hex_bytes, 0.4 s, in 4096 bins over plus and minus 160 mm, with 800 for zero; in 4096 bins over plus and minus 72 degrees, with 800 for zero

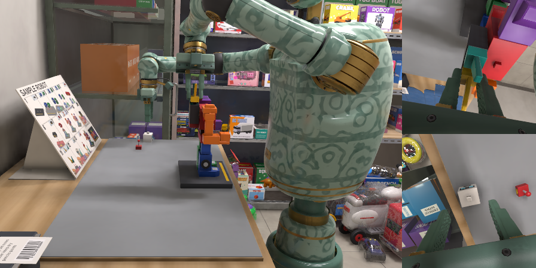R -195 306 1406, 0 100 0, -1 0 -100, 58. L -11 153 1030, 4 91 -41, 100 0 9, 24. Base. Camera 416, 1 25 97, 100 -5 0

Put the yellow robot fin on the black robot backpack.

8008008008008008007A18187FC830800800800FFF800800800
